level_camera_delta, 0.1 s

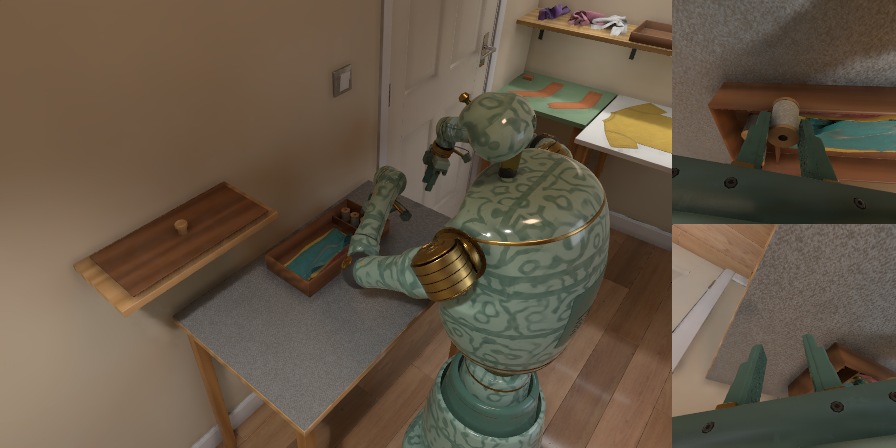R 280 971 1398, -27 96 -1, 4 1 -100, 39. L 92 998 1215, -17 95 25, -82 0 -57, 29. Base. Camera 1106, -2 63 78, 100 3 0

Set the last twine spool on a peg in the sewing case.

R501500500500500500500 L507504529501489499495 B500500500
